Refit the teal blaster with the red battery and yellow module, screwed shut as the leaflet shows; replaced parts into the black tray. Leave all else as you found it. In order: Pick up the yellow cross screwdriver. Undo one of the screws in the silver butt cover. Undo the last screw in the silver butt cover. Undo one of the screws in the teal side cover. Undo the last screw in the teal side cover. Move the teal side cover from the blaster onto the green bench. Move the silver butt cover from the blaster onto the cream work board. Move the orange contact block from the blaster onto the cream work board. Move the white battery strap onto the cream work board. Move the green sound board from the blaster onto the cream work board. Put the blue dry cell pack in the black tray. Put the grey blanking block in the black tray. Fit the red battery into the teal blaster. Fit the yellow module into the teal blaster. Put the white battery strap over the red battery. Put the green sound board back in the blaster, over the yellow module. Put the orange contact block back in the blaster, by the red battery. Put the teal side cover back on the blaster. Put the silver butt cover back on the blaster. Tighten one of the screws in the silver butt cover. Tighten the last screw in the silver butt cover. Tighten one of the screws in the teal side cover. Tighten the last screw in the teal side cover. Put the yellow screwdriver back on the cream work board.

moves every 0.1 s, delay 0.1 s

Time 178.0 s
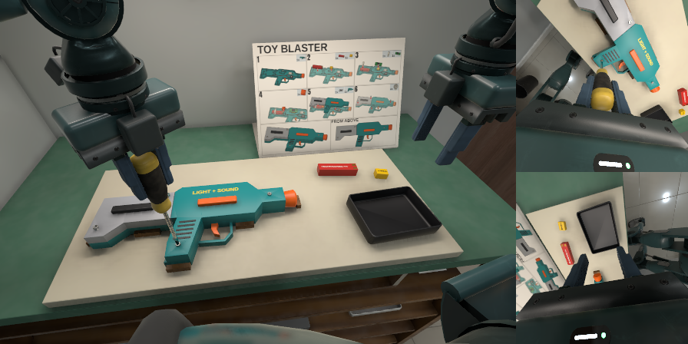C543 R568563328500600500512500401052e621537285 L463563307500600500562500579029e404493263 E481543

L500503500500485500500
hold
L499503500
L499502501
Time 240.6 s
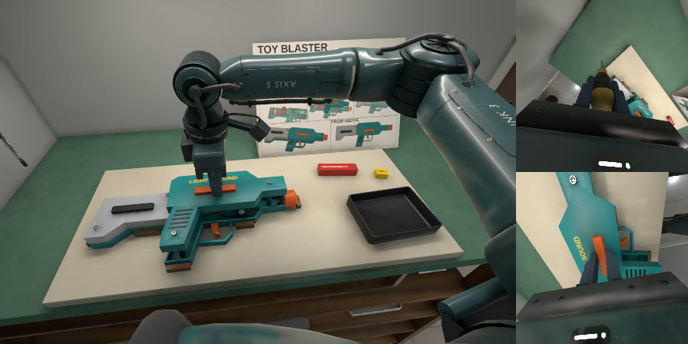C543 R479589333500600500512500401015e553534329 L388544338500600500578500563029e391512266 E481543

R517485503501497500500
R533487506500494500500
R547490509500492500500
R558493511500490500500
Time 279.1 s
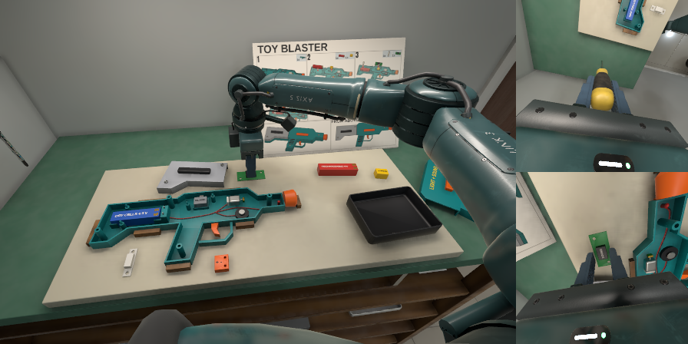C543 R494604363500600500512500401027e560546329 L388544338500600500511500401029e390516267 E481543

R499475500500500500506
R494476497
R486481491
R473488484
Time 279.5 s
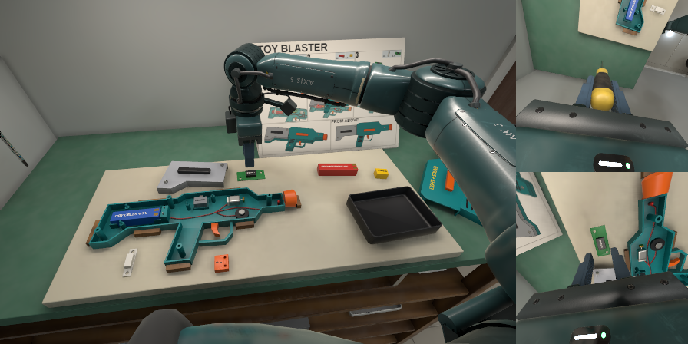C543 R491594361500600500512500401033e559542329 L388544338500600500511500401029e390516267 E481543

R463494478
R454497472
R450499470
R448501469
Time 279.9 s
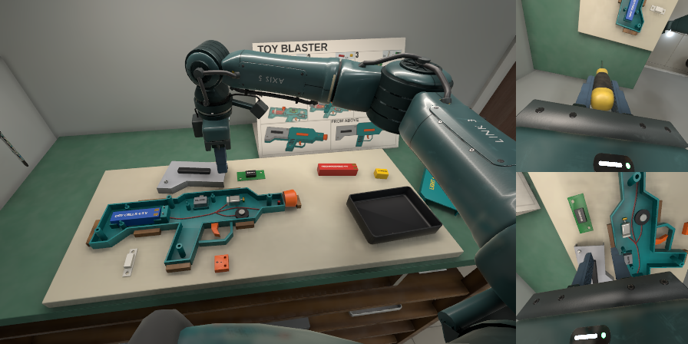C543 R473592351500600500512500401033e545541329 L388544338500600500511500401029e390516267 E481543

R448501469
R449502469
R450502469
R452504470
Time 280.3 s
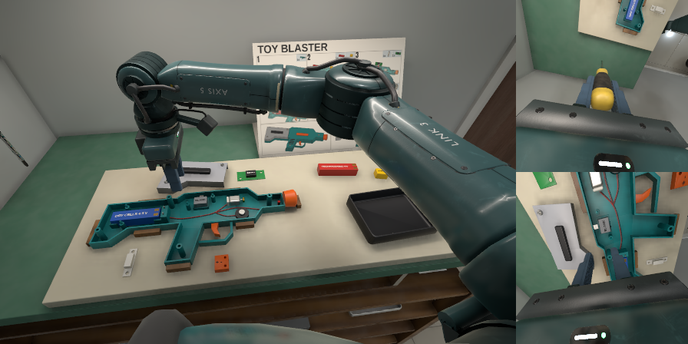C543 R451593338501600500512500401033e525541325 L388544338500600500511500401029e390516267 E481543

R457506474
R469511481
R481514488
R491511495
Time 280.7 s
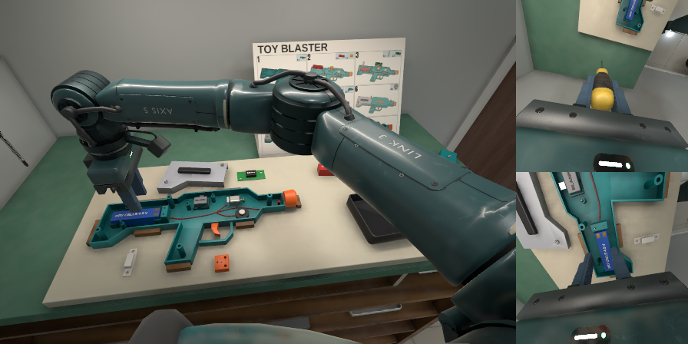C543 R438597329501600500512500401033e511543319 L388544338500600500511500401029e390516267 E481543

R497506498
hold
hold
hold
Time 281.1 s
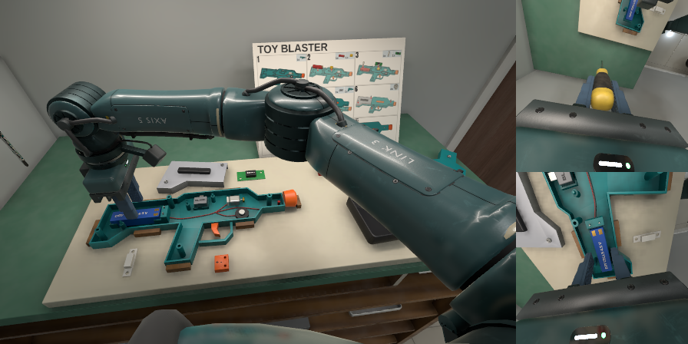C543 R437599329500600500512500401033e511544319 L388544338500600500511500401029e390516267 E481543

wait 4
R500504500
R500508500
R500513500
R500514500
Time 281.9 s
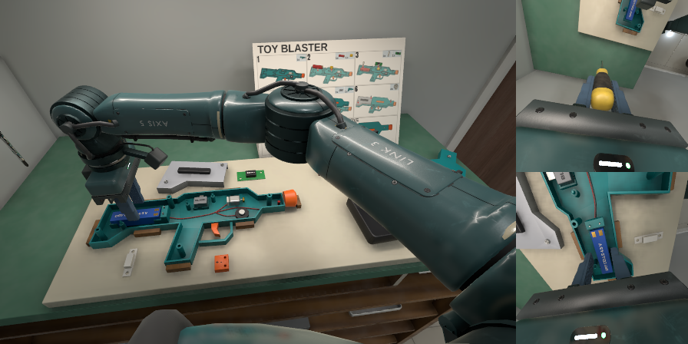C543 R437602329500600500512500401033e511545319 L388544338500600500511500401029e390516267 E481543

R500512500
R500508500
hold
hold
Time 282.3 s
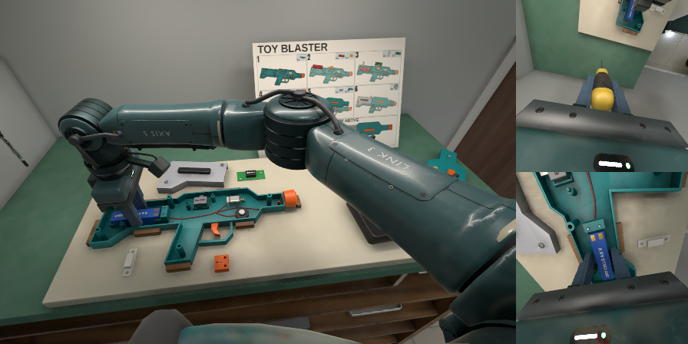C543 R437605329500600500512500401033e511547318 L388544338500600500511500401029e390516267 E481543

R500500500500500501467
hold
hold
hold
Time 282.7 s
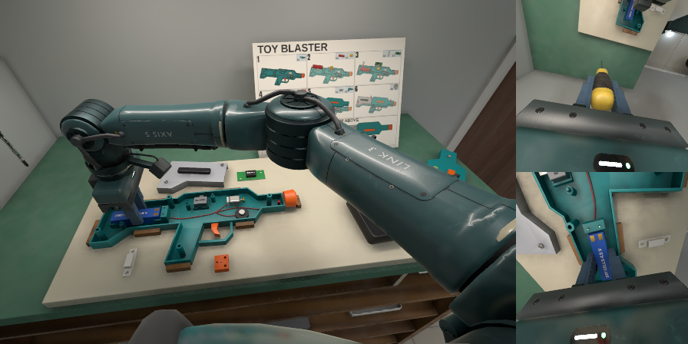C543 R437605329499600500512500401023e511547319 L388544338500600500511500401029e390516267 E481543

hold
R500498500
R500496500
R500493500
R500492500
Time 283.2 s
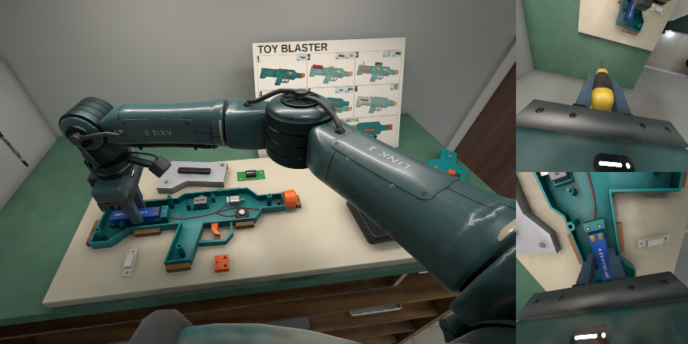C543 R437604329499600500512500401023e511547319 L388544338500600500511500401029e390516267 E481543

hold
hold
hold
R500494500
R500487500
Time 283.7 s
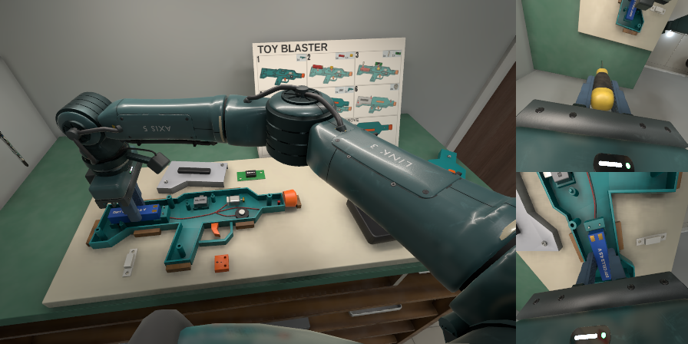C543 R437603329499600500512500401023e511546319 L388544338500600500511500401029e390516267 E481543

R500478500
R502474500
R508476500500500499500
R517481501
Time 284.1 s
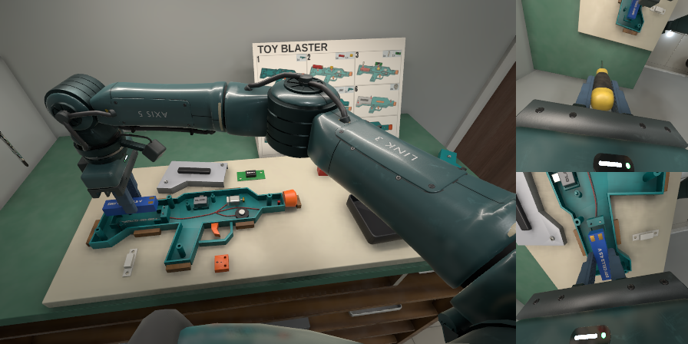C543 R437593329499600500512500401023e513541320 L388544338501600500511500401029e390516267 E481543

R533485502
R547490502500499500500
R559493502
R564496502499499499500
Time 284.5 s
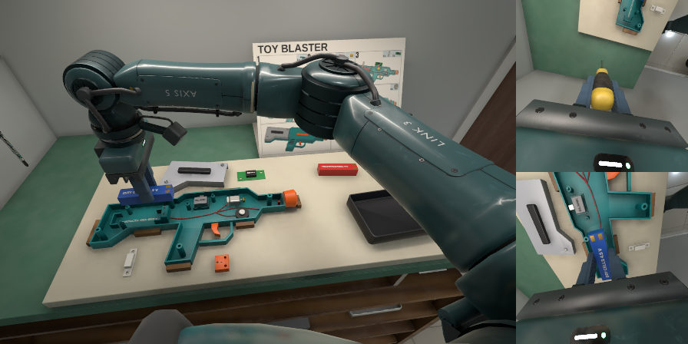C543 R450588329500600501512501401023e524539325 L388544338501600500511500401029e390516267 E481543

R565498502499499499500 L500500500500500501500
R565499502499499499500
R566499502
R566500502500499499500
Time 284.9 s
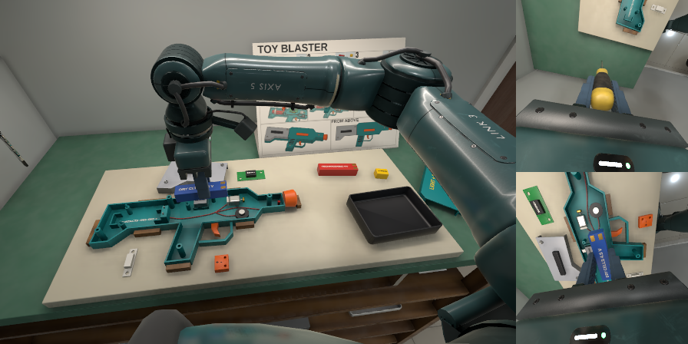C543 R476587330500600500514500401023e551539329 L388544338500600500511500401029e390516267 E481543

R565501502500498499500
R566501502
R566501502499499500500e561500475
R566501502499499500500e561498468
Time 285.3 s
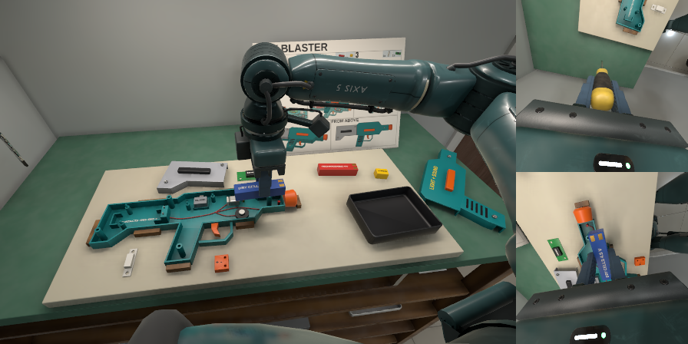C543 R508587331500600501516501401023e585540321 L388544338500600500511500401029e390516267 E481543

R565501502
R565502502500499499500
R565503502500498499500
R564504503
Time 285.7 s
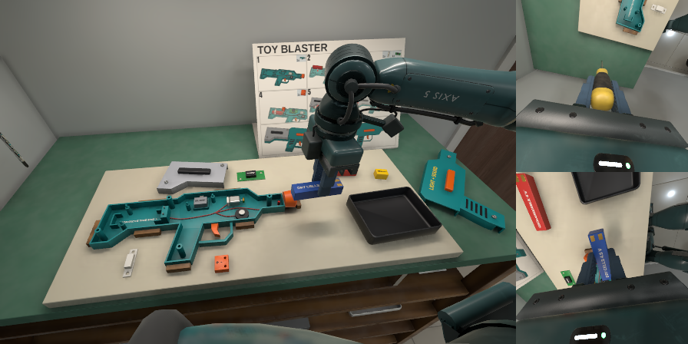C543 R532588332500600500517500401023e603540309 L388544338500600500511500401029e390516267 E481543

R561506503
R554509502500499499500
R539513501
R526515501
